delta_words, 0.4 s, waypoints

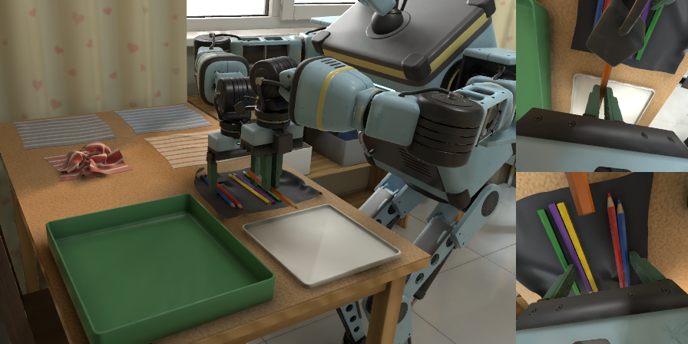R -30 489 1053, 1 100 -1, -86 0 -52, 95. L 45 418 914, 2 100 0, 85 -1 52, 10. Base. Camera 506, 2 40 92, 100 -5 0

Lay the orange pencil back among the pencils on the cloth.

R right 0 tipaway 0 close 6 L right 0 cw 1 close 2 B500500500
